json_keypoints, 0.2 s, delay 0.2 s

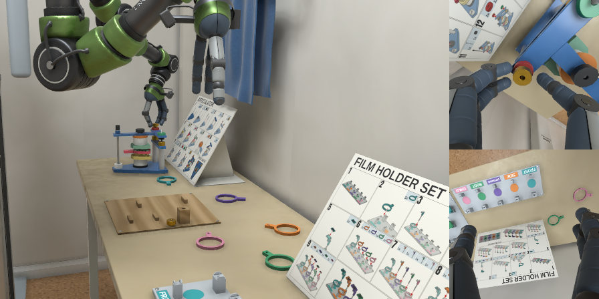R 301 -469 402, 0 1 -100, 14 99 1, 126, tips 0 -75 146, 12 74 147, -12 74 147. L 443 595 170, 2 3 -100, -82 -58 -3, 33, tips 0 26 145, 12 -24 146, -12 -24 147. Base. Camera 36 -1241 481, 35 91 -22, 94 -35 3
{"right": {"points": [301.7, -469.5, 521.6, 290.9, -541.1, 401.3, 311.5, -396.4, 402.0], "thumb": [0.0, -74.9, 145.6], "index": [11.5, 73.7, 146.7], "middle": [-11.5, 73.7, 146.7]}, "left": {"points": [440.8, 591.9, 289.6, 421.5, 580.1, 168.8, 464.5, 610.4, 170.5], "thumb": [0.0, 25.5, 145.1], "index": [11.5, -23.9, 146.1], "middle": [-11.5, -24.5, 146.9]}, "base": [0.0, 0.0, 0.000]}

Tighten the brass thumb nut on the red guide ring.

{"right": {"points": [301.7, -469.3, 521.7, 290.8, -540.9, 401.3, 311.4, -396.3, 402.1], "thumb": [0.0, -74.8, 145.6], "index": [11.5, 73.6, 146.8], "middle": [-11.5, 73.6, 146.8]}, "left": {"points": [446.9, 589.4, 289.8, 446.3, 566.7, 169.1, 446.0, 618.8, 170.5], "thumb": [0.0, 25.3, 145.3], "index": [11.5, -23.8, 146.1], "middle": [-11.5, -24.1, 146.9]}, "base": [0.1, 0.1, 0.000]}
